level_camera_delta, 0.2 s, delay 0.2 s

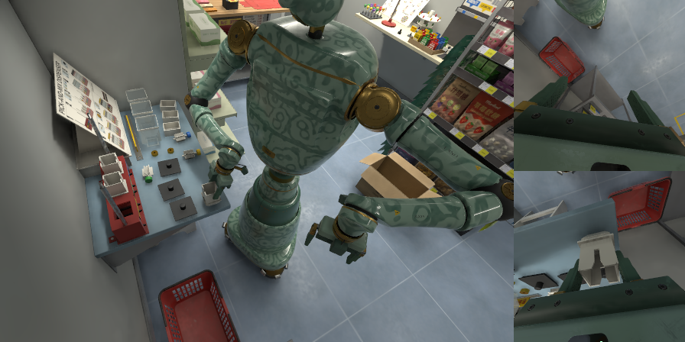R -87 843 580, -31 94 -15, 43 0 -90, 55. L 270 655 274, -1 100 0, 92 1 -39, 110. Base. Camera 1680, 8 77 63, 99 -10 0

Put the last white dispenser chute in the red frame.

R485464494500500500490 L500500500
